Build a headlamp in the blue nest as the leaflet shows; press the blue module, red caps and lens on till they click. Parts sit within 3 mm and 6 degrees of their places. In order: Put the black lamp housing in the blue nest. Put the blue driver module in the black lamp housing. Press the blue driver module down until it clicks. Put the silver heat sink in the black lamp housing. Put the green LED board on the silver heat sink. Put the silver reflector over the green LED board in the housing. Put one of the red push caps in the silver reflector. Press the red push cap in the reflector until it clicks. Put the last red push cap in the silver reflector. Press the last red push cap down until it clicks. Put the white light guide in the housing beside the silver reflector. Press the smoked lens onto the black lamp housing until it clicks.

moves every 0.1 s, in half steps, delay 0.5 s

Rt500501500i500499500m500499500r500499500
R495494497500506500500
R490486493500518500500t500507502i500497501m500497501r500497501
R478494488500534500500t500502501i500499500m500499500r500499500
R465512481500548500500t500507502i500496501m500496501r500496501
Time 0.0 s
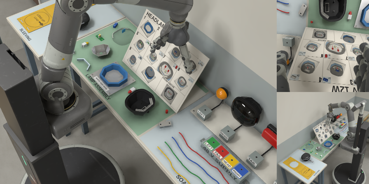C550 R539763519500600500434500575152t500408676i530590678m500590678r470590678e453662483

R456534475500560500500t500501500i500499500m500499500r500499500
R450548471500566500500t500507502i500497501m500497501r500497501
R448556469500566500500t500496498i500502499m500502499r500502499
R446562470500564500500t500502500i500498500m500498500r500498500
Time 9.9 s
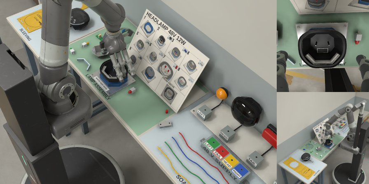C550 R475802548498600498555499416152t500407675i530621659m500588678r470620661e440660493

Rm500492500r500475508
Rm500492499r500474507
Rr500474505
Rm500497500r500474503
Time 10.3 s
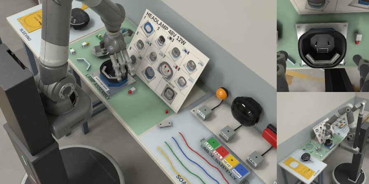C550 R475802548498600498555499416149t500407675i530621660m500580678r470595677e440660493

Rr500474501
Rr500474499
R500498500r500474497
R491488513500490500500r500474496
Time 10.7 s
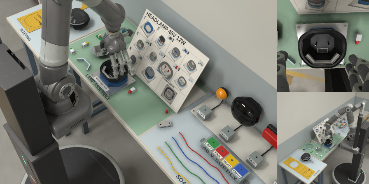C550 R475802548498600498555499416139t500407676i530621660m500569678r470564687e440660493

R482478530502480501500r500475494
R468474549503468503500r500476492
R456478564502458506500r500479492
R448484579500450506500r500485492
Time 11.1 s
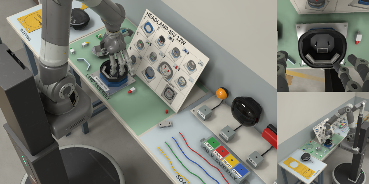C550 R475802548498600498555499416138t500407676i530621660m500569678r470532687e440660493

R445490592500446508500r500489493
R447498600500444508500r500493494
R454504602500444508500r500494494e540530568
R461508605500446508500r500495494
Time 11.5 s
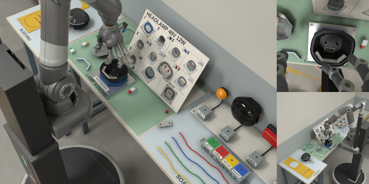C550 R468797558496600498572502431138t500407676i530621660m500569678r470502679e439660494

R470510608500446508500r500495494
R477516610498446509500r500496493
R484520613498446507500r500496493
R494524612498448507500r500496493
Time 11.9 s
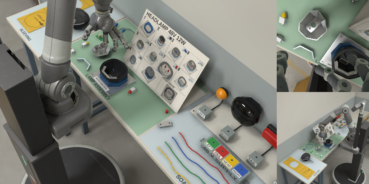C550 R457796579492600495594506468138t500407676i530621660m500569678r470490670e445665508

R502526610498448507500r500496493
R507530600497452505500r500496493
R509530585499460502500r500497493
R508524564501472502500r500497493
